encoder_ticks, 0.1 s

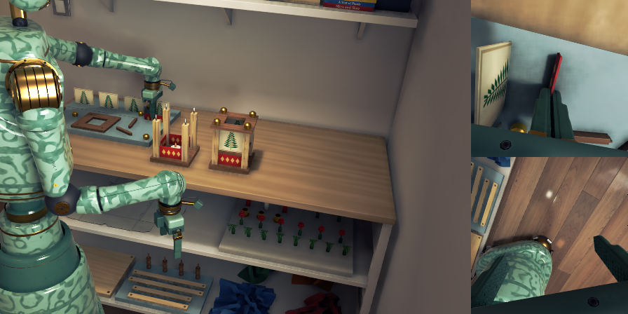R joints 6 -2 11 99 136 123 126, 371 -297 722, 0 0 -100, 0 -100 0, 110. L joints 66 43 -68 53 100 -91 -6, 559 424 830, 1 -1 -100, -66 -75 0, 1. Torso joints 347. Base. Camera -17 -1366 1625, 43 77 -47, 89 -46 6
2117,2031,2178,3180,3598,3443,3481,110,2800,2541,1269,2655,3187,1008,1975,1,347,0,0,2048

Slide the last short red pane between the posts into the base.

2117,2031,2178,3181,3598,3443,3481,110,2803,2549,1269,2670,3192,998,1985,0,347,0,0,2048
